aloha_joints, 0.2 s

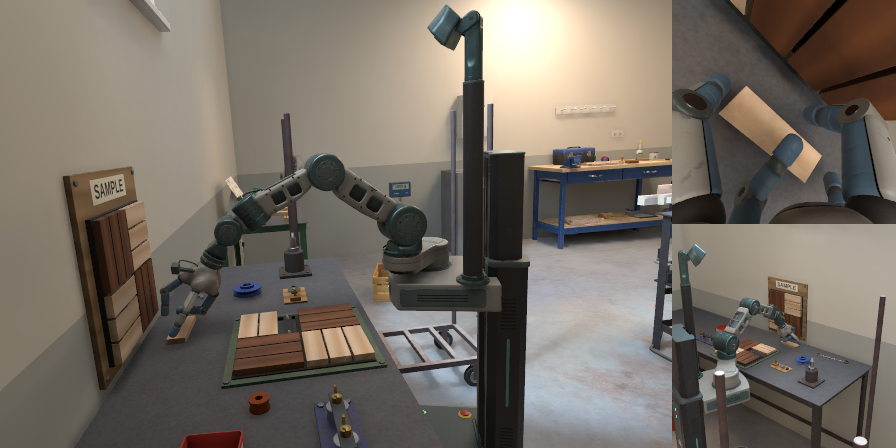R joints -64 41 46 79 3 23 93, 698 378 41, 52 17 -84, 31 -95 0, 155, tips 0 -87 158, 41 0 158, 0 87 158, 13 0 136. Torso joints 543. Base. Camera 98 1352 467, 18 -97 -19, -98 -17 -6
[-1.126, 0.719, 0.795, 1.374, 0.047, 0.399, 1.628, 0.97, 0.000, -0.087, 0.158, 0.041, 0.000, 0.158, 0.000, 0.087, 0.158, 0.013, 0.000, 0.136, 0.543, 0.000, 0.000, 0.000]

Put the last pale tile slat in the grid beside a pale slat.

[-1.128, 0.720, 0.828, 1.385, 0.052, 0.354, 1.635, 0.97, 0.000, -0.088, 0.158, 0.041, 0.000, 0.158, 0.000, 0.087, 0.158, 0.013, 0.000, 0.136, 0.543, 0.000, 0.000, 0.000]
